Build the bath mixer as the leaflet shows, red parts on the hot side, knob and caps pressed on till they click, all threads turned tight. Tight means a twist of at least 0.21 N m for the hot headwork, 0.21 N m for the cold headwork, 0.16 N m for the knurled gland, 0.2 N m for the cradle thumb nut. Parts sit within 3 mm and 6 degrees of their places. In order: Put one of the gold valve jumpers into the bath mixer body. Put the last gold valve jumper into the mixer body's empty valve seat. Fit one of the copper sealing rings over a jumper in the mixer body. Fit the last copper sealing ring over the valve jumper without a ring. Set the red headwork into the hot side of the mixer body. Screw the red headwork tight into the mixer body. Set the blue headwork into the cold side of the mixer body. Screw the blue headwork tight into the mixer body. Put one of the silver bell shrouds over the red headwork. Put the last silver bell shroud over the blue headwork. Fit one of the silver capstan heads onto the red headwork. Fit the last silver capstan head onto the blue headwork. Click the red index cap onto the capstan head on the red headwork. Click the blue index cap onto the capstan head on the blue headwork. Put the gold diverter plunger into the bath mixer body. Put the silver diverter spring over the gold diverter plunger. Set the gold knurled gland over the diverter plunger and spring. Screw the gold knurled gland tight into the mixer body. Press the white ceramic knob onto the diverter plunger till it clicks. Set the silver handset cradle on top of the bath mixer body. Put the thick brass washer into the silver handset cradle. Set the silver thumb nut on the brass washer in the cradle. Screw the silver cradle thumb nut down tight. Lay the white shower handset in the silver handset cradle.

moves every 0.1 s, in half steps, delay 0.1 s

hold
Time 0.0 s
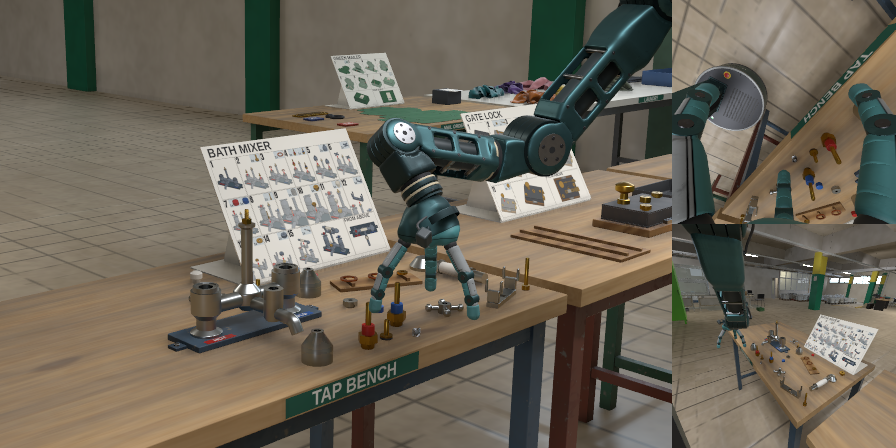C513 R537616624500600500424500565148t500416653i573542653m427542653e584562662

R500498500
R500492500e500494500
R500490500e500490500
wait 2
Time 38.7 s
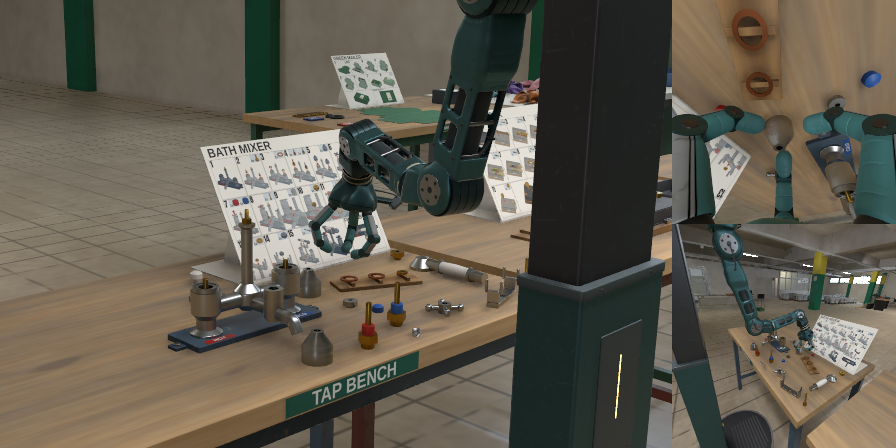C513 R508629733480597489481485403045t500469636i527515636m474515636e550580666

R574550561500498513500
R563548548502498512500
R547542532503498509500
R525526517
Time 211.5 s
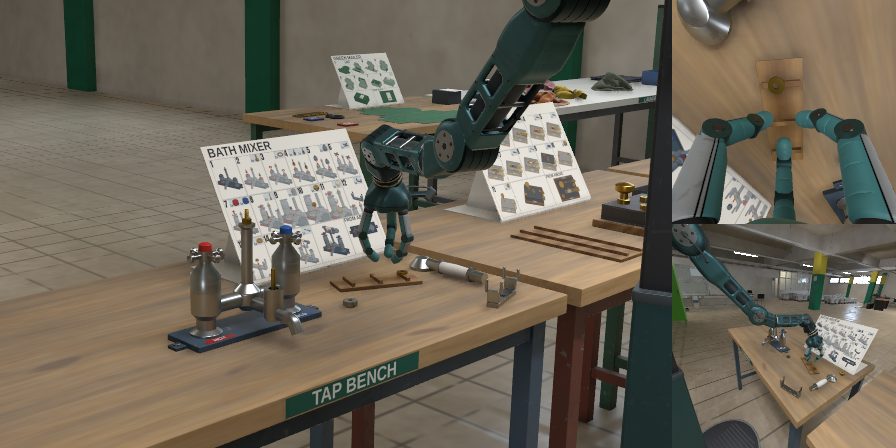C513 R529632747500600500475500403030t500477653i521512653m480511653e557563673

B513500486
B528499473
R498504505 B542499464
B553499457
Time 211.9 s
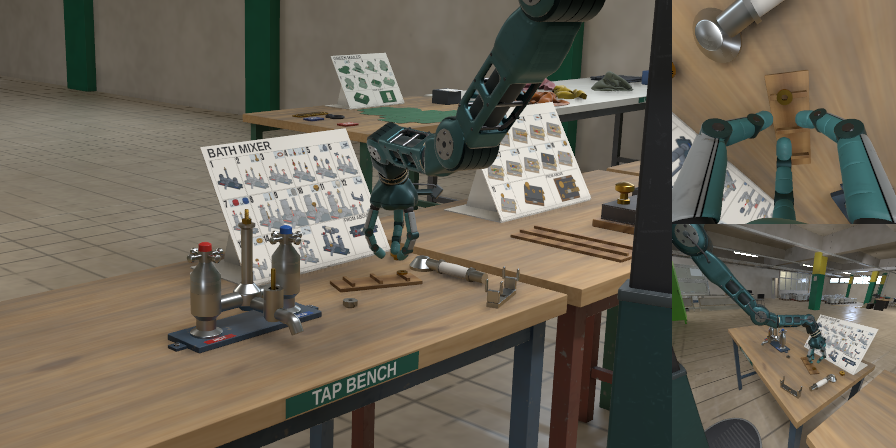C513 R533631753500600500470500405030t500477653i521512653m480511653e555564678

B559498448
R497502503 B561498442
B559498443
B554499448
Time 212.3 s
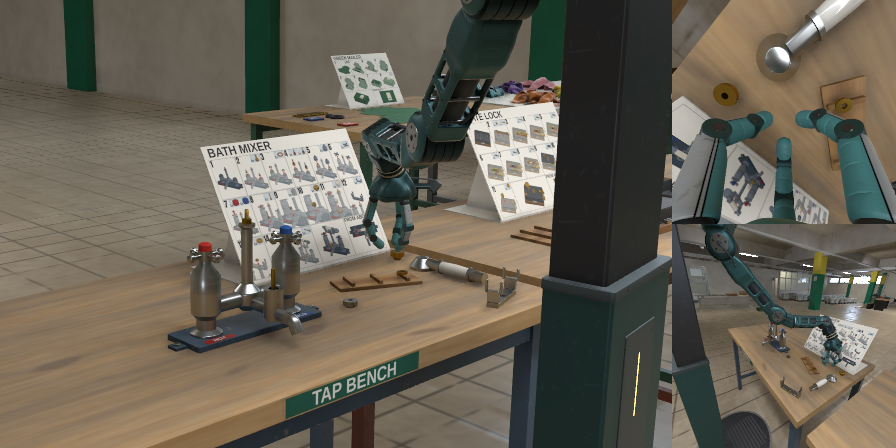C513 R534632776500600500455500411030t500477653i521512653m480511653e545563697

B544499457
B531500469
B516501484
R500496494
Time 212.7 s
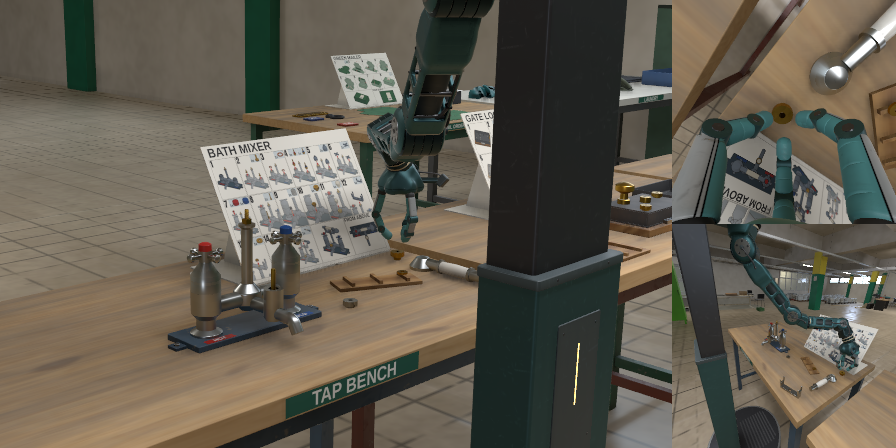C513 R539632793500600499444499417030t500477653i521512653m480511653e540564714

hold
hold
hold
hold
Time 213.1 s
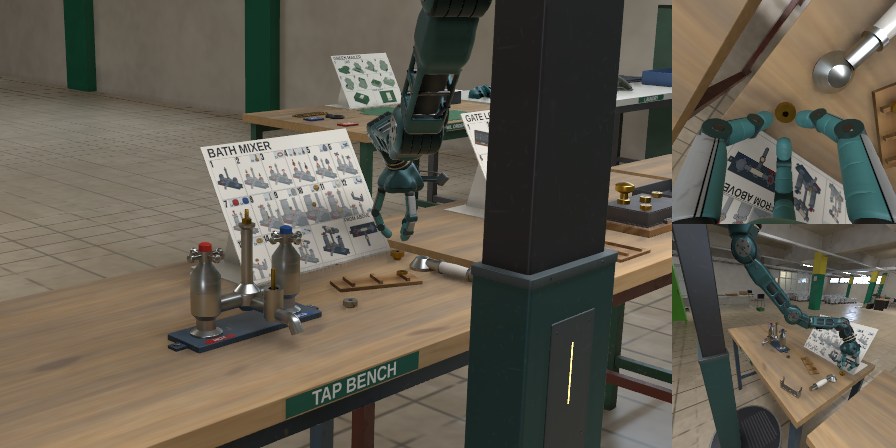C513 R539631793500600500444500417030t500477653i521512653m480511653e539563715

hold
hold
hold
R501502496 B500500500
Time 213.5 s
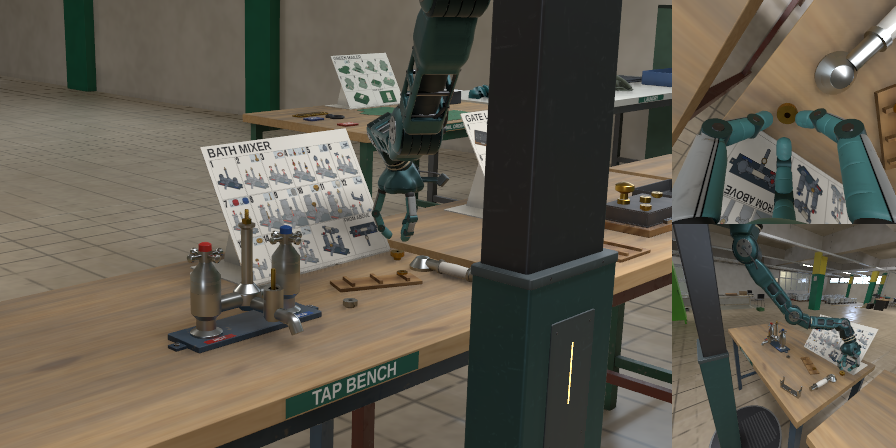C513 R539632794500600499443500418030t500477653i521512653m480511653e539564715

R497524492t500494500i504503500m495503500
R494548489
R495550493m495503500
R499536498
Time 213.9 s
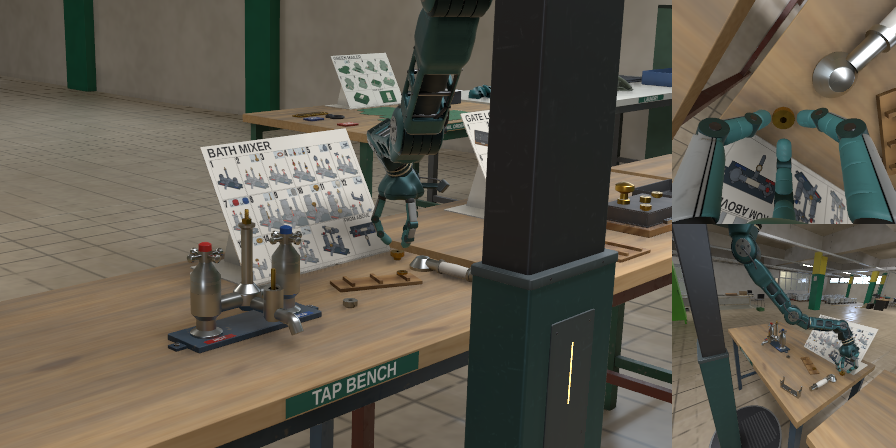C513 R539637792500600499443499418037t500473653i523513653m477513653e539564714

R500518500
hold
hold
R500500500
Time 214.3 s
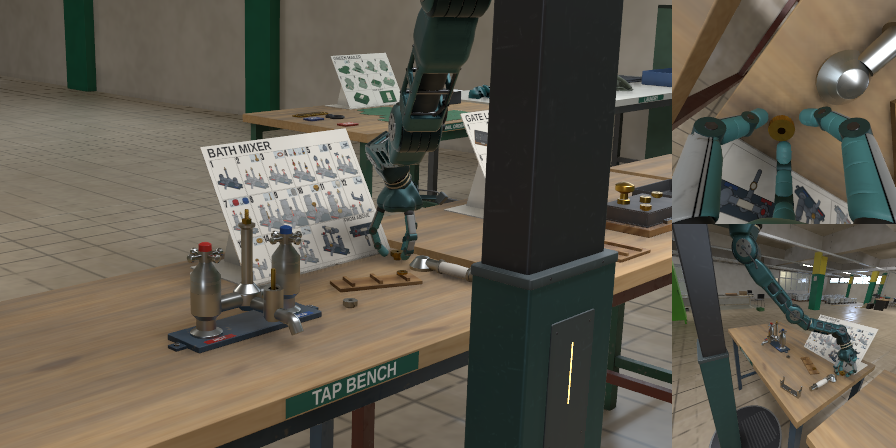C513 R539642792500600500443500418041t500471653i525514653m475515653e539562716

Rt500504500i497498500m503498500
Rt500506500i495497500m505497500
hold
Rt500506500i495497500m505497500
